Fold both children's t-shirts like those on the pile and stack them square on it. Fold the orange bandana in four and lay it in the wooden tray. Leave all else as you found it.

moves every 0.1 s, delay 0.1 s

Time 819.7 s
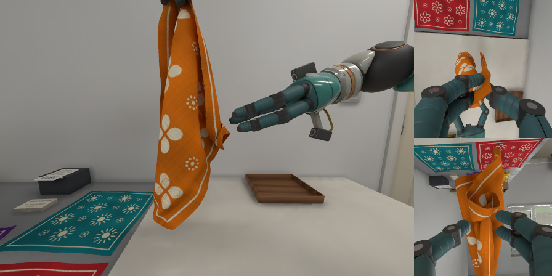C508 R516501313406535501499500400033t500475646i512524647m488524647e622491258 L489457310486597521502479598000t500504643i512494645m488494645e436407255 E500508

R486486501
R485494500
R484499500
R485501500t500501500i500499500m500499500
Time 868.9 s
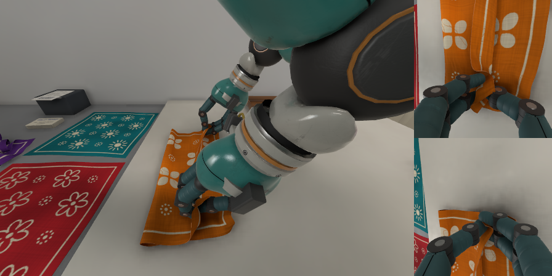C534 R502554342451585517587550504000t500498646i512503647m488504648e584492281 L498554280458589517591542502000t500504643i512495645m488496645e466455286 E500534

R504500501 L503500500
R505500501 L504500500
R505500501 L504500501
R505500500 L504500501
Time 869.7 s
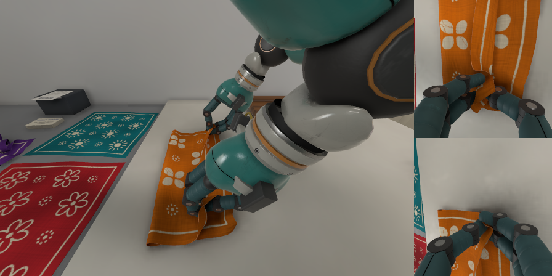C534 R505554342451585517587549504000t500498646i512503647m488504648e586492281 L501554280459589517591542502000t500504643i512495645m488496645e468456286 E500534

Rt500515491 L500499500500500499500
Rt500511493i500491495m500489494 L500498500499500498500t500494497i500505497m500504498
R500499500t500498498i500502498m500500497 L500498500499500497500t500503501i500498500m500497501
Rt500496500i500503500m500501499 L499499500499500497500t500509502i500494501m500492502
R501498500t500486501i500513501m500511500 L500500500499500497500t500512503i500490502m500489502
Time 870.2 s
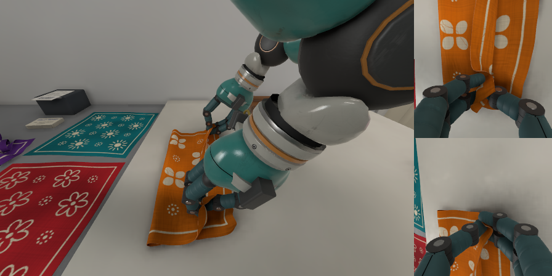C534 R505554342451585517587549504000t500497645i512503646m488505647e586492281 L501554280461591517592539502000t500504643i512494645m488495645e466455286 E500534

Rt500491501i500508501m500505500 L500499500498500497500t500509502i500493501m500493501
R500499500t500487500i500513500m500511499 L500499500498500497500t500507501i500493501m500493501
R500499500t500497500i500504500m500504500 L501500500499500496500m500496500
R502498500500500498500t500496500i500505500m500505500 L502500500499500495500i500497500
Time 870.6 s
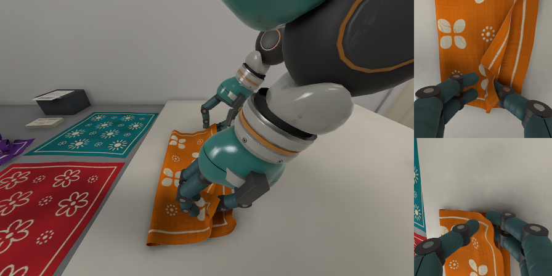C534 R505553342451585517587550504010t500485645i512513647m488512647e587492281 L501553280465593514594535501013t500516646i512486647m488486647e463454287 E500534

R503498501500500496500t500498500m500503500 L503499501498500494500t500502500i500498500m500498500
R504499500500500496500 L505500501498500494500
R505499500500500496500t500498500i500502500m500503500 L507500501498500494500t500502500i500498500m500498500
R506498500500500496500m500502500 L508500501498500493500
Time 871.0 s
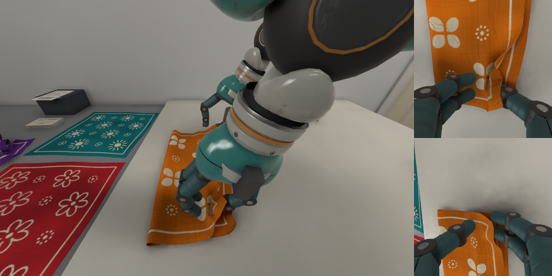C534 R507553342455588517589545504019t500481645i512518647m488517646e587489281 L503553281474596512597526500019t500519646i512483647m488483647e458454289 E500534

R506498500500501496500 L508500501498500493500
R506498500500501496500 L509500501499500495500
R505498500500500497500t500499500 L509500501499500496500i500499500m500499500
R505498500500500497500 L510500501500500496500
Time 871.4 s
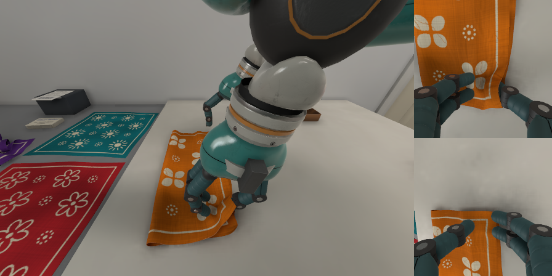C534 R509552342460590518591540503022t500480645i512519647m488519646e587487282 L506553281482598509598518500022t500520646i512481647m488481647e456455289 E500534

R506498499500500497500 L511499502500500497500
R506496499500500497500 L511499501500501497500
R506496500499500497500 L510499501500500497500
R507495500499501498500 L509498501500499498500
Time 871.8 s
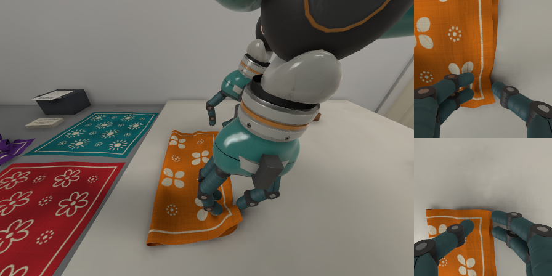C534 R512551342464592518593536503022t500480645i512519647m488519646e587486282 L511553281487599509599513499022t500520646i512481647m488481647e456456289 E500534

R508495499499503498500i500501500m500501500 L509497501500498498500t500501500
R509491498499505499500 L508493501501497498500
R509488497498506500500 L507489502501495498500
R510485497498506500500 L507484502500495498500
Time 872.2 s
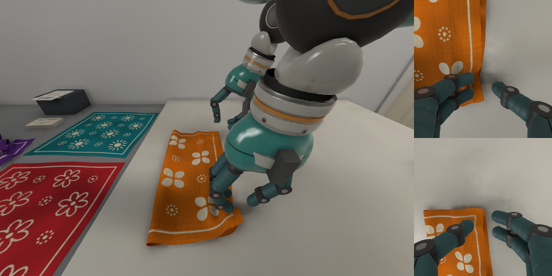C534 R516547341467593518594534497023t500479645i512520647m488520646e591482282 L515551282490599509600509503023t500521646i512481647m488481647e457455289 E500534

R510483497498506500500 L507481502500495498500
R511480496497506500500 L506478502501495498500
R511480496497506500500 L504478501501495498500
R507488498 L503486501500497499500
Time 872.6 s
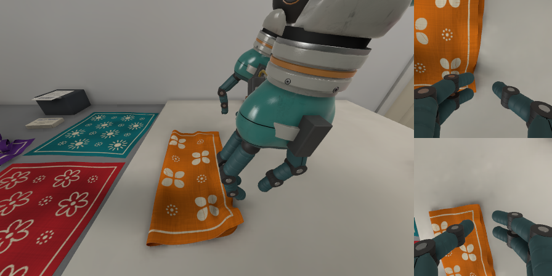C534 R520540340469593518593534488023t500479645i512520647m488520646e594479281 L518543283492599509599507510023t500521646i512481647m488481647e456451288 E500534

R502497499 L501496500
L500500500
hold
hold
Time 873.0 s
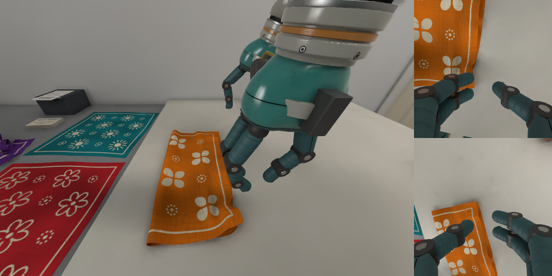C534 R522537339469593517593534485023t500479645i512520647m488520646e596477280 L519540283493599509599506513023t500521646i512480647m488481647e456449288 E500534

hold
R500499499499503499500t500499500i500501500 L495499500500497499500t500501500i500499500m500499500
R500498498498505499500m500501500 L490498500500494498500
R499498498497506500500 L487498500500493498500
R500499497497507500500t500499500i500501500 L487498500500492499500t500501500i500499500m500499500
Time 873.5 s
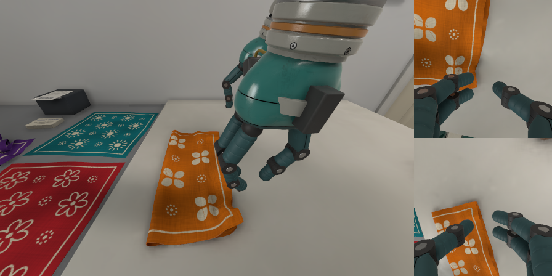C534 R522537339470594517593533481024t500479645i512520647m488520646e595476280 L517539283494599509598504517024t500521646i512480647m488480647e453448288 E500534

R500499496497507500500t500499500m500501500 L487498500500492499500m500499500e488493500
R501499496496507500500t500498500i500501500m500501500 L486498501500492498500t500501500i500498500m500498500
R500499496496508500500i500501500m500501500 L485498501500491498500
R499499495496509499500i500501500m500501500 L484498500501490498500t500501500
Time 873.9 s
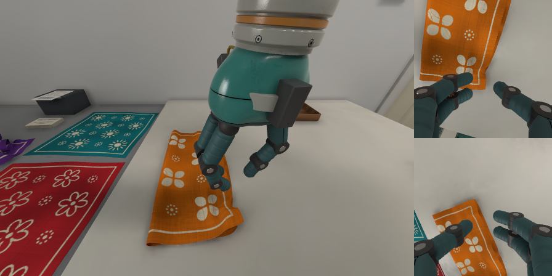C534 R522536337472595515589531468027t500477645i512521647m488521646e595476281 L510538283496600508595502531027t500522646i512479647m488479647e445446289 E500534

R500500494496509499500i500501500m500501500 L484498501501490497500
R500499493496509500500t500499500i500502500m500502500 L483498501500489497500t500502500i500499500m500499500
R500499492495510500500i500501500 L482499501500488498500
R500500492495511500500t500498500i500502500m500502500 L481499502500488497500t500502500i500498500m500498500
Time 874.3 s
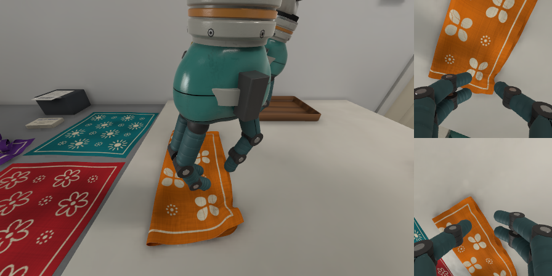C534 R522536334474596513585529455029t500477646i512522647m488522647e595475281 L503537283498600509590498544029t500523646i512478647m488478647e438445289 E500534

R499500491495512499500 L480500503500486497500
R498500490495513498500t500497500i500502500m500502500 L479501504499484498500t500502500i500497500m500497500
R496501488495514498500t500498500i500502500 L477501508498483498500
R494502486495515498500t500498500i500502500m500502500 L476501512498482497500t500502500m500498500
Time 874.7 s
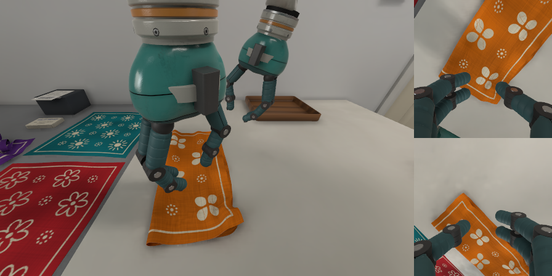C534 R521536330478597510575524438033t500474646i512524647m488524647e595475281 L495537285500600508578495563033t500525646i512476647m488476647e428444288 E500534

R492503485495516498500i500502500m500502500 L476502515498482497500e474500493
R491503485494516498500t500498500i500503500m500503500 L477503517498482497500t500503500i500498500m500498500
R490504485494515498500m500502500 L481503518498482498500
R490505485495514498500t500497500i500502500m500502500 L485504517498483498500t500503500i500497500m500497500
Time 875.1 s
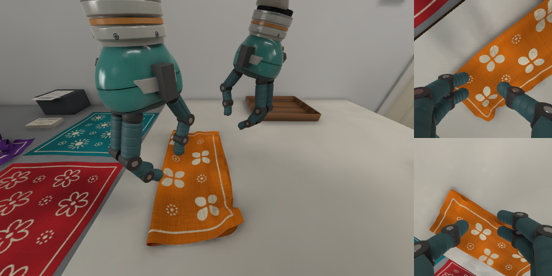C534 R518537324483598507559516421037t500472646i512527647m488527647e592475282 L485538291503600505557494582037t500527646i512474647m488474647e416445285 E500534

R490504486496514498500t500498500 L490504515498484498500
R491504488496514498500i500501500m500502500 L495503514498484498500
R492504490496513498500t500499500 L498503513498485499500
R492505491496512498500t500499500i500502500 L499504511498487500500i500499499
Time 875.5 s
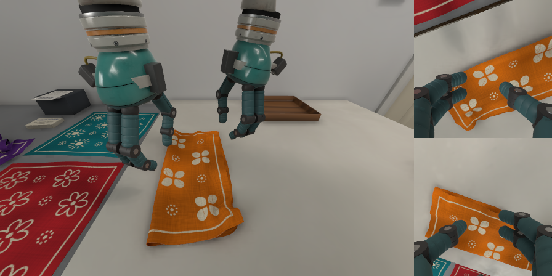C534 R513539317487599504538508408042t500470646i512529647m488529647e588476284 L480540299505600503532496595042t500530646i512471647m488471647e411448284 E500534

R492505492496511497500 L500504509498489500500
R492505492497510497500t500499500m500501500 L500505509498490500500t500501500i500499500m500499500
R492505493497509498500 L500505509498490500500i500499500
R493505493497508498500t500499500i500501500m500501500 L501505508498490500500t500502499i500498500m500498499
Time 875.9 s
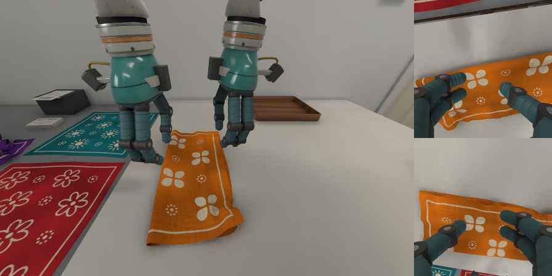C534 R510541314491600500524503403044t500469646i512530647m488530647e584477285 L480541303505600500517499599043t500530646i512470646m488471647e412450284 E500534

R493505494498508498500t500499500m500501500 L501504507498491500500i500499500
R493505495498508498500 L500504506498492500500m500499500e505501502
R494505495498508498500 L500504506498493500500
R495504495498507498500 L501504506499493500500
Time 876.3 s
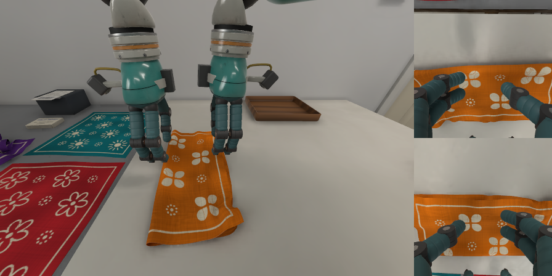C534 R507543311494600498511498401045t500468646i512531647m488531647e580478286 L480543306505600497503503600046t500532645i512469647m488469646e414451285 E500534

R496503497 L501502504499495500500
hold
L500500500
hold
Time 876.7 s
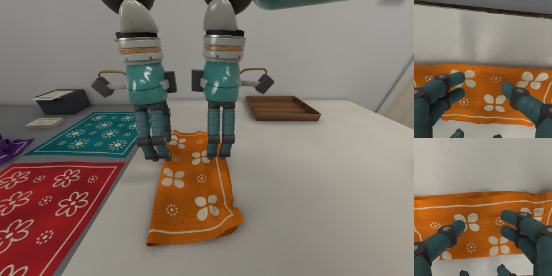C534 R505545310495600496505496400046t500468646i512531647m488531647e578479287 L481544307505600496496504600046t500532645i512469647m488469647e415452286 E500534

R501501500 L500502499
R501509500 L501509498
R501517499500499500500e500505499 L503516497500499500500
R502521499500498500500 L504520496500498500500
R502518499500497500500 L504518497500498500500
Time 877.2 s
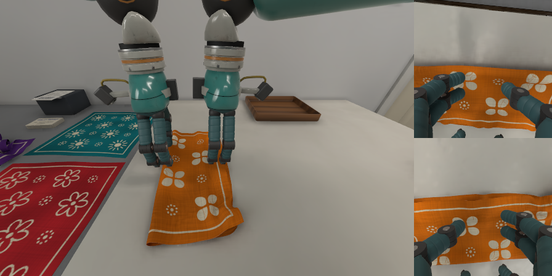C534 R506550310495600496506496400046t500468646i512531647m488531647e578481286 L482549306505600496495504600046t500532645i512469647m488469647e417456287 E500534

R501512499 L502511498500498500500
L500503499
hold
hold
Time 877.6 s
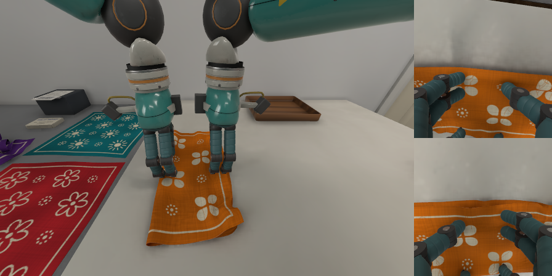C534 R506554309496600496509496400046t500468646i512531647m488531647e578483286 L482553306505600496492504600046t500532645i512469647m488469647e417457287 E500534

R500502500 L500502500
R500505500 L500504500
R500507499 L500506500
R500507499 L500507501
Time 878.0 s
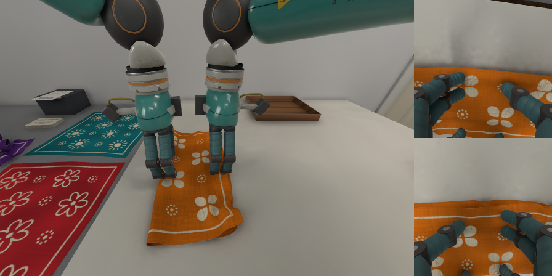C534 R506555309496600496508496400046t500468646i512531647m488531647e577484286 L482554306505600496492505600046t500532645i512469647m488469647e417458287 E500534

R500506500 L500507501
R500505500 L500505500
R500503500 L500504499t500500501
hold
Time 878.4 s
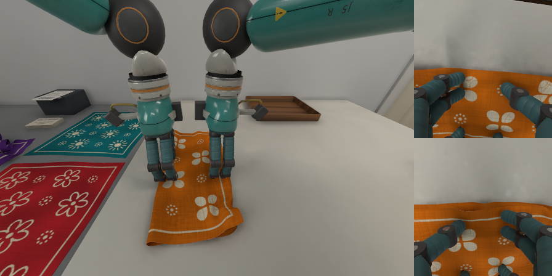C534 R506557309495600496508497400045t500469645i512531647m488531647e577485285 L482556306505600496492504600046t500532645i512469647m488469647e418460288 E500534

Rt500499500 Lt500501501
hold
Rt500500501i500499500m500499500 Lt500500501m500501500
Rt500504499i500496499m500496499 Lt500495499i500504499m500505499
Rt500508499i500493499m500493499 Lt500490498i500508498m500508498
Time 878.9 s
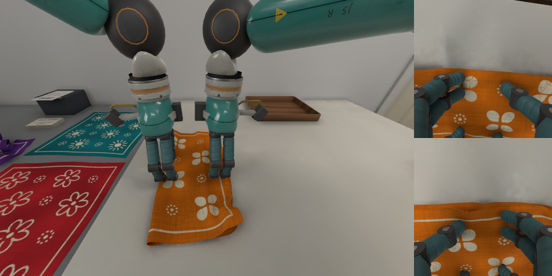C534 R506557309495600497508497400045t500468645i512531647m488531647e577485286 L482556306505600497492503600045t500532645i512469647m488469647e418460288 E500534

Rt500511498i500491498m500492498 Lt500488497i500510498m500510498
Rt500511498i500492498m500492498 Lt500488497i500510498m500509498
Ri500493499m500494499 L499502499t500493499i500507499
Rt500503500i500496500 Lt500498501i500503501m500503500
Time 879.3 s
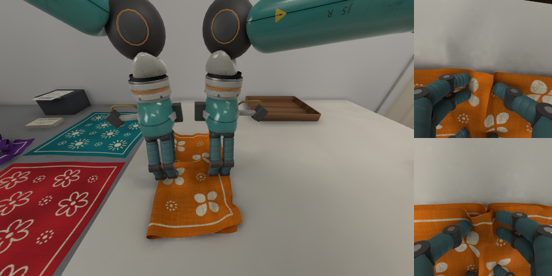C534 R506557309495600496508497400028t500478643i512523645m488523645e577485286 L482557306505600497492504600025t500520642i512478644m488478645e418460288 E500534

Rt500500501i500498501m500499501 Lt500501502m500501501
Rt500498501i500500501 Lt500503502m500499501
Rt500498501m500501501 Li500499501m500499501
Rt500497502i500502501m500502501 Lt500504502i500498501m500498501
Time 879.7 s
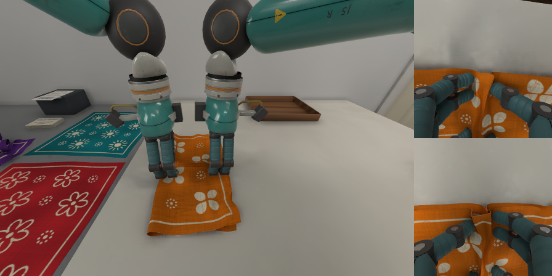C534 R506557309496600496508496400023t500480644i512520645m488520646e577485286 L482557306505600496492504600020t500518643i512481645m488480645e418460288 E500534

Rt500495502i500504501m500504501 Lt500507502i500495501m500496501
Rt500493502i500506501m500505501 Lt500509502i500493501m500494501
Ri500506501 Lt500509502
Rt500493501 Lt500509502i500494501
Rt500493501i500504500 Lt500508502i500496501
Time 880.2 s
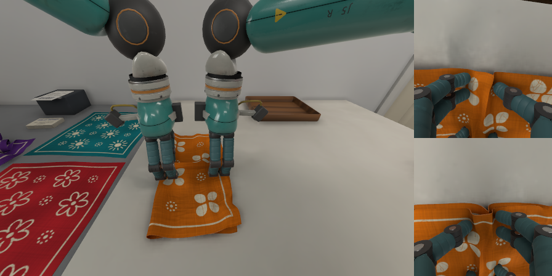C534 R506557309495600496509497400031t500476645i512525646m488525647e577485286 L482557306506600496492504600031t500523644i512475646m488475647e418460288 E500534

Rt500493501i500503500m500501500 Lt500508502
Rt500497501i500501500m500499500 Lt500504502i500500501m500501500
Rt500504499i500495499m500496499 Lt500497500i500503500m500504499
Rt500511498i500490498m500491498 Lt500490498i500508498m500509498
Rt500516496i500487497m500488497 Lt500485496i500512497m500512497
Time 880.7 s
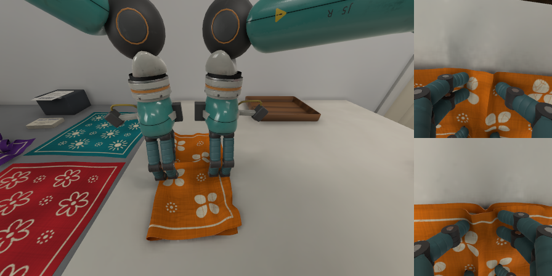C534 R506557309495600496509497400034t500474645i512526646m488524646e577485286 L482556306506600497492504600033t500525645i512474647m488475646e418460288 E500534

R500502500t500514496i500489497m500490497 Lt500487496i500511497m500511497
Ri500492499m500493499 Lt500492498i500508499
Rt500501500i500497500m500497500 Lt500499500i500503500m500503500
Rt500498502i500500501m500500501 Lt500501502i500500501m500500501
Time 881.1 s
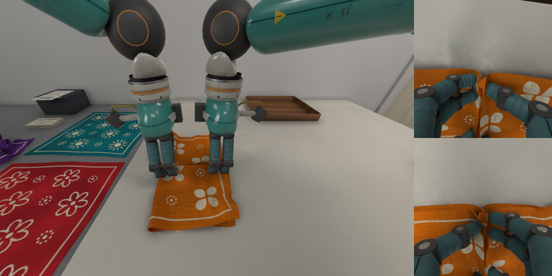C534 R506558309496600496508496400006t500490641i512513643m488513644e577485285 L482557306505600496492504600007t500511641i512486644m488487643e418460288 E500534

Rt500494504i500504502m500504502 Lt500506503i500497502m500496502
Rt500491503i500507502m500507502 Lt500509504i500494503m500493503
Rt500491503i500507502m500507502 Lt500510503i500494502m500493502
Rt500491502i500507502 Lt500510503i500494502
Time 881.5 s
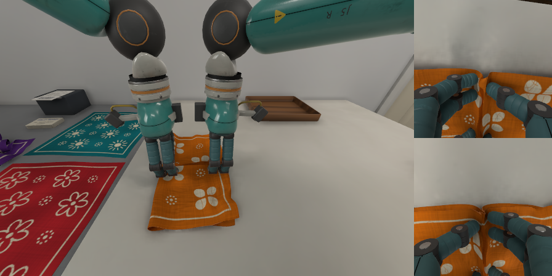C534 R506558309496600496508496400012t500486643i512515645m488515645e577485285 L482557306505600496492504600012t500514643i512485645m488485645e418460288 E500534

Rt500492502i500505502m500503501 Lt500509503i500494502
Rt500496502i500501501m500500501 Lt500507503i500497502m500500501
Rt500501500i500499500m500498499 Lt500504502i500498501
Rt500507498i500495498m500494498 Lt500498500i500503499m500503499
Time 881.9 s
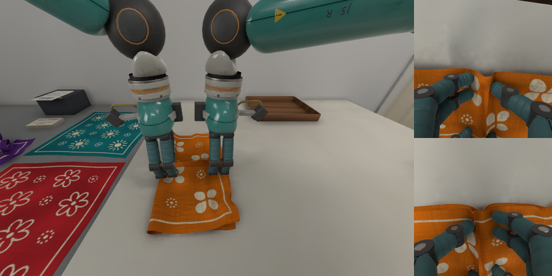C534 R506557309495600496509497400023t500480645i512520646m488520647e577485286 L482556306505600496492504600022t500519645i512480647m488480646e418460288 E500534

Rt500511496i500492497m500491497 Lt500494498i500506498m500506498
Rt500513496i500490497m500490497 Lt500490497i500509497m500509497
Rt500511496i500491497m500492497 Lt500488496i500510497m500510497
Rt500508498i500493499m500493498 Lt500489496i500509497m500509497
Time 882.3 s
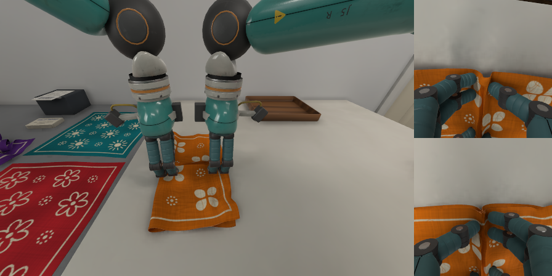C534 R506558309496600496508496400003t500491641i512512644m488511644e577485285 L482557306505600496492504600008t500512643i512487645m488487645e418460288 E500534

L500502500t500492497i500508498m500507498
Rt500506498i500495499m500494499 Lt500493497m500506498
Ri500494499m500493499 Li500506499
Rt500507497i500494498m500493498 Lt500493497m500506498
Ri500493498 Li500506498
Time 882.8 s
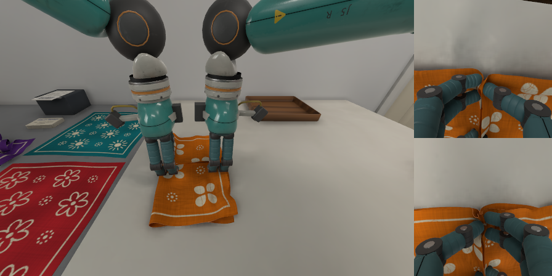C534 R506557309496600496509496400000t500493642i512509644m488508644e577485286 L482557306505600496492504600000t500508642i512491644m488491644e418460288 E500534

R500502500t500508497m500493498 Lt500492497i500506498m500507498
hold
Rm500492497 Li500507498
Rt500509496i500492497 Lt500491497
hold
Lt500491496m500508497
Lt500491496i500508497
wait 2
R501497500 L500498500
R501493500 L500493500
R500489500t500509496m500492497 L500488501
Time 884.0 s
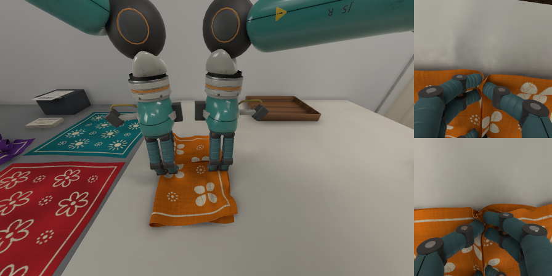C534 R506556309496600496508496400000t500493642i512508644m488508645e577485285 L482556306505600496492505600000t500508643i512491644m488491645e418460288 E500534

R500487499t500509496m500492497 L500487500t500490495i500508497m500508497
R501487499 L500487500
R501486500 L500486500
R500485500i500492497 L499485501
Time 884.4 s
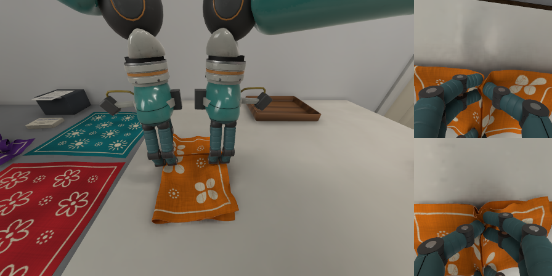C534 R506551309495600496508496400000t500493643i512508644m488507645e578482286 L482550306505600496492504600000t500508643i512492645m488491645e417456287 E500534

R500484500 L500484501
R501482499t500510496m500492497 L500482500
R501480499 L500480500
R500480499 L500479501
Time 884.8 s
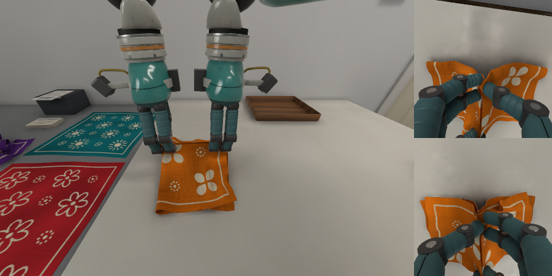C534 R506542309495600496508497400000t500494643i512508645m488507645e579477287 L482541306505600496492504600000t500508643i512492645m488491645e415451286 E500534

R500479500t500510495m500491496 L500478502i500508497e499485496
R501478500i500491496 L500477502
R501477500 L500477502
R501479500 L500480501m500509497
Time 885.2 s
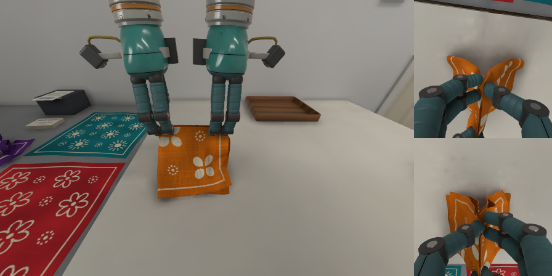C534 R506533309495600496508497400000t500494643i512508645m488507645e580473287 L482533307505600496493504600000t500508643i512492645m488491645e415446284 E500534

R501480500500500500500 L500480502
R501482499503501500500 L500482501503501500500
R501484499505503500500 L500484501505502500500
R501486499505503500500 L500486500506503500500
